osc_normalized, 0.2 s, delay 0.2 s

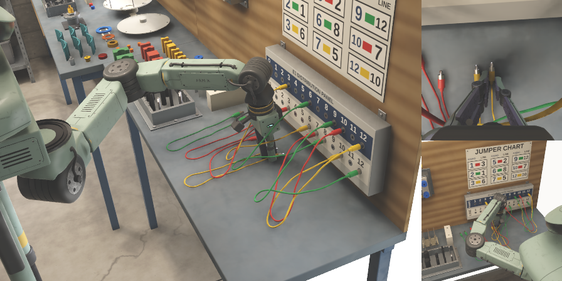R 771 -18 20, 13 -1 -99, -15 -99 -1, 11. Base. Camera 177 -955 829, 34 75 -56, 88 -46 -9

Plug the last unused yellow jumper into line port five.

[-0.004, 0.013, 0.192, 0.000, 0.000, 0.000, 1.00, 0.000, 0.000, 0.000]
